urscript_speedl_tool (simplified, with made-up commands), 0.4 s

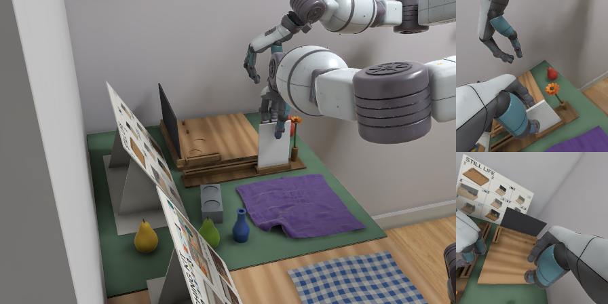R 118 576 1424, 0 100 1, -99 0 10, 22, tips 22 37 154, 30 79 155, 6 79 155. L 142 660 1239, 1 100 -3, 29 -3 -96, 28, tips 22 -34 153, 30 -82 154, 6 -83 154. Base. Camera 807, 0 51 86, 100 -1 0

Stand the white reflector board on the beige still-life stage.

right: speedl(in_tool([0.000, 0.000, 0.000, 0.00, 0.00, 0.00]), a=5)
right: rq_move(208)
right: set_thumb([0.000, 0.000, 0.000])
right: set_index([0.000, 0.000, 0.000])
right: set_middle([0.000, 0.000, 0.000])
left: speedl(in_tool([0.001, 0.000, 0.011, 0.00, 0.00, 0.00]), a=5)
left: rq_move(202)
left: set_thumb([0.000, -0.008, 0.000])
left: set_index([0.000, 0.008, 0.000])
left: set_middle([0.000, 0.008, 0.000])
set_base([0.000, 0.000, 0.000])
